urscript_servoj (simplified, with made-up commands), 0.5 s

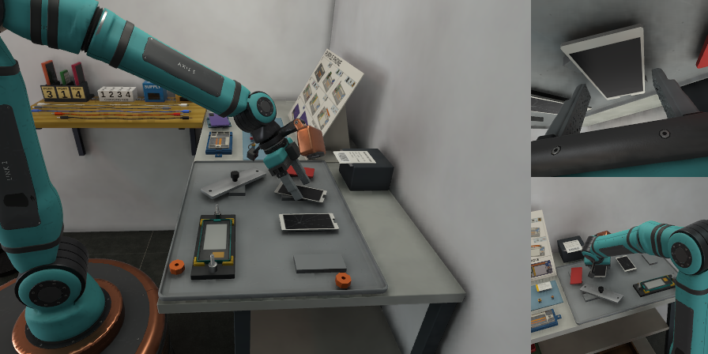R joints -7 -3 123 -39 38 67, 681 -7 31, 49 -32 -81, 55 84 0, 73. Camera 404 -705 473, 22 85 -49, 97 -23 3
servoj([-0.1281, -0.0502, 2.1475, -0.6832, 0.6555, 1.1774])
rq_move(85)

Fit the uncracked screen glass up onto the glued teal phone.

servoj([-0.1267, -0.0504, 2.1462, -0.6795, 0.6575, 1.1721])
rq_move(112)
